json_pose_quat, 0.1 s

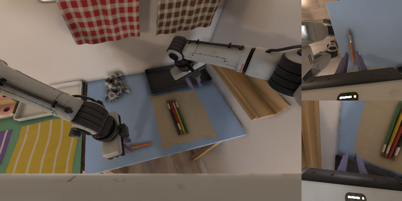R 566 -218 81, 12 -49 -86, -20 84 -51, 25. L 286 89 51, 3 -18 -98, 97 23 -1, 28. Base. Head 0 56. Camera 141 0 575, 56 0 -83, 0 -100 0
{"right": {"position": [0.566, -0.218, 0.081], "rotation": [0.033, -0.114, 0.958, -0.260], "gripper": 0.025}, "left": {"position": [0.286, 0.089, 0.051], "rotation": [0.069, 0.616, 0.782, -0.059], "gripper": 0.028}, "base": [0.000, 0.000, 0.000], "head": [0.000, 0.976]}

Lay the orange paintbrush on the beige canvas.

{"left": {"position": [0.284, 0.090, 0.042], "rotation": [0.066, 0.625, 0.776, -0.059]}}
